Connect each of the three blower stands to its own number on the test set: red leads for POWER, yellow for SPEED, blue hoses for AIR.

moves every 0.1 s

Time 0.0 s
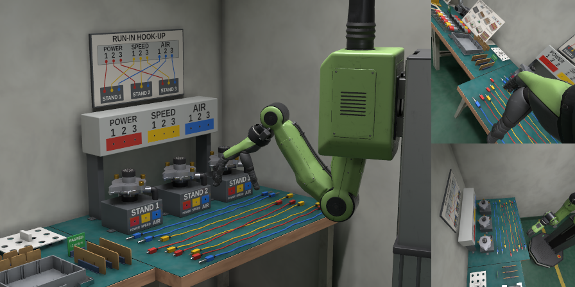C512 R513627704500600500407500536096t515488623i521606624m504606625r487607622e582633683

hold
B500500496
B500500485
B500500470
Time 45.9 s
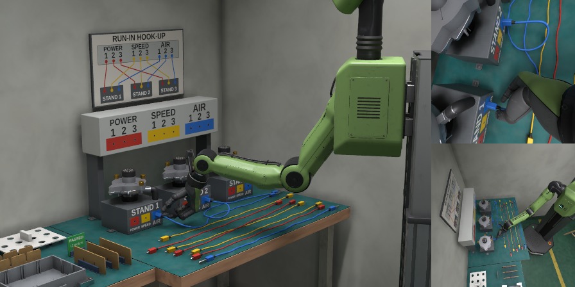C512 R461669772416553489542577548010t515529624i515565625m506544574r490540566e560631745

R517486495504494500500
R513488494508486500500
R508492493512480500500
R504494492513478500500
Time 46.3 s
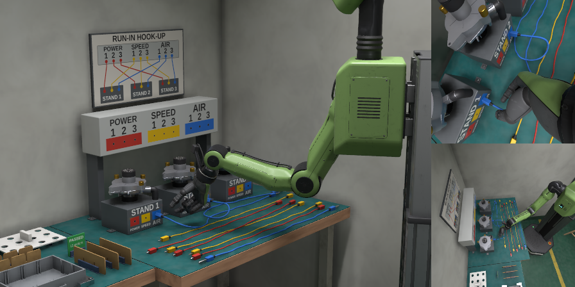C512 R467664769420555478529569566010t515529624i515565625m506544574r490540566e567635744

R503496492514477500500
R502496492515477500500
R501497492515478500500
R501498492515478499500
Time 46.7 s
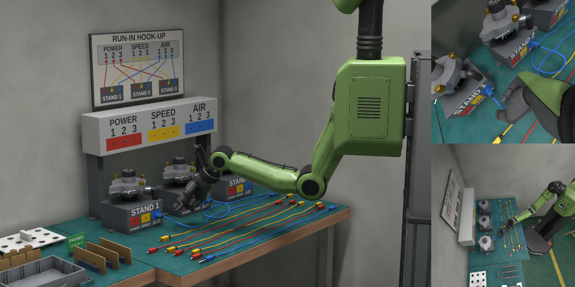C512 R468663766430562465502551586010t515529624i515565625m506544574r490540566e572637744

R501498491515478499500
R500498490516479500500
R500499490516479500500
R500499490517479500500
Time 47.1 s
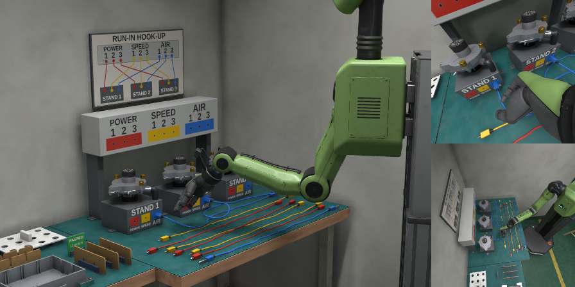C512 R469663761443572460473529592010t515529624i515565625m506544574r490540566e574638742

R500500490517479500500
R500501489517479500500
R500502488517480500500
R500503487516481500500
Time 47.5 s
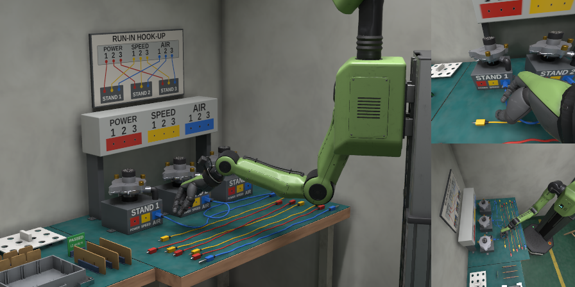C512 R469664757455582465445506583010t515529624i515565625m506544574r490540566e576639740

R500509486513485500500
R500518485507490500500
R500521487503494500500
R500517493
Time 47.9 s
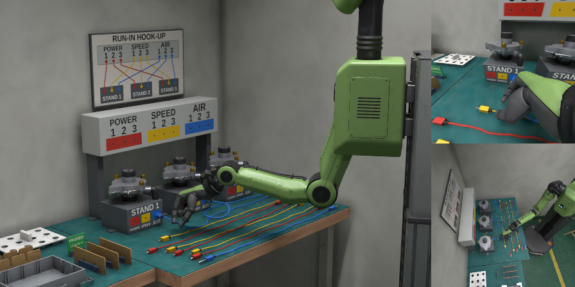C512 R469671751459585467434497575010t515529624i515565625m506544574r490540566e578640735

R500510497
R501504499
hold
R500500500
hold
